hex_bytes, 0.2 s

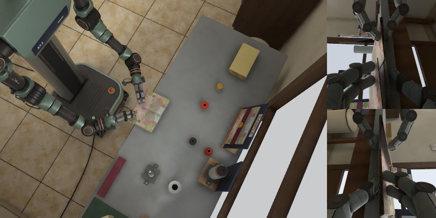R -151 1426 387, 95 7 31, 7 -100 2, 1, tips 0 -7 145, 12 9 147, -12 13 145. L -107 1424 462, 21 7 -97, -1 100 7, 18, tips 0 18 145, 12 -17 147, -12 -17 147. Base. Camera 2189, 1 96 28, 100 -1 0

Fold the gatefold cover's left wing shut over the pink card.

800800800800800800FFF80080080080080080080080080074681874B7FE80E800DC4800800800800800800800800800800800800
